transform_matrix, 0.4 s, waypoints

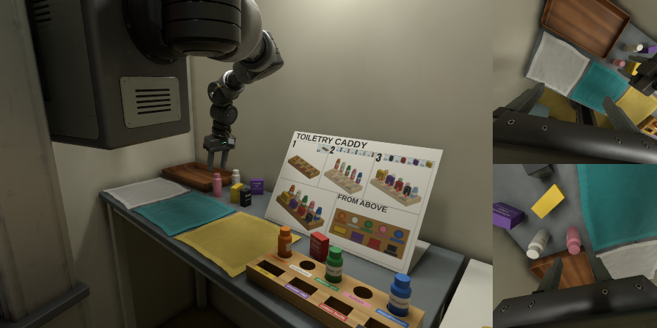R 582 89 920, 9 24 -97, -94 35 0, 48. L 513 274 1113, 0 0 -100, 0 -100 0, 110. Camera -291 -528 1219, 84 47 -27, 49 -87 -1
right matrix: -0.339 -0.937 0.086 0.582 -0.904 0.350 0.244 0.089 -0.259 0.005 -0.966 0.920; gripper: 0.048
left matrix: 1.000 0.000 -0.001 0.513 0.000 -1.000 0.000 0.274 -0.001 0.000 -1.000 1.113; gripper: 0.110

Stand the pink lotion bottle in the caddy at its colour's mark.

right matrix: -0.340 -0.936 0.088 0.582 -0.904 0.351 0.245 0.088 -0.261 0.004 -0.965 0.861
left matrix: 1.000 0.001 0.000 0.513 0.001 -1.000 0.000 0.274 0.000 0.000 -1.000 1.113
